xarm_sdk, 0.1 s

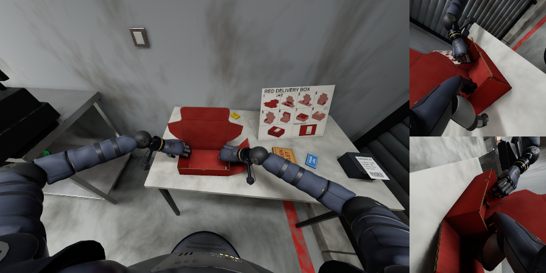R 528 -79 28, 52 2 -85, 4 100 5, 0, tips 13 34 108, 20 48 106, 6 46 60, -10 43 56, -22 42 51. L 505 156 53, 29 -6 -95, -6 99 -8, 58, tips 15 -14 124, 21 -86 125, 4 -89 125, -12 -95 122, -28 -85 109. Base. Camera 126 5 647, 66 4 -75, 6 -100 0
right.set_servo_cartesian([528.3, -78.5, 27.5, 176.6, 31.2, 175.7])
right.set_gripper_position(0)
right.move_thumb(12.8, 34.1, 107.8)
right.move_index(20.1, 47.8, 105.8)
right.move_middle(6.2, 45.8, 59.6)
right.move_ring(-9.8, 42.6, 55.7)
right.move_little(-22.0, 41.8, 51.1)
left.set_servo_cartesian([504.7, 156.5, 53.0, -175.0, 16.7, -175.2])
left.set_gripper_position(516)
left.move_thumb(15.4, -14.3, 123.9)
left.move_index(20.9, -86.4, 124.9)
left.move_middle(3.8, -88.7, 125.0)
left.move_ring(-12.0, -94.9, 121.7)
left.move_little(-27.8, -84.8, 109.2)
base.move(0.0, 0.0, 0.0)

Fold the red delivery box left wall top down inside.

right.set_servo_cartesian([528.7, -79.6, 20.4, 176.7, 30.6, 175.7])
right.move_thumb(16.9, 46.1, 99.8)
right.move_index(20.9, 42.9, 102.7)
right.move_middle(6.1, 45.4, 62.5)
right.move_ring(-9.9, 42.6, 55.5)
right.move_little(-21.6, 41.9, 51.3)
left.set_servo_cartesian([507.0, 154.4, 47.6, -179.5, 19.5, -177.5])
left.set_gripper_position(455)
left.move_thumb(15.4, -17.5, 124.0)
left.move_index(20.9, -79.4, 125.0)
left.move_middle(3.8, -85.3, 125.0)
left.move_ring(-12.2, -94.8, 121.3)
left.move_little(-27.8, -82.5, 109.3)
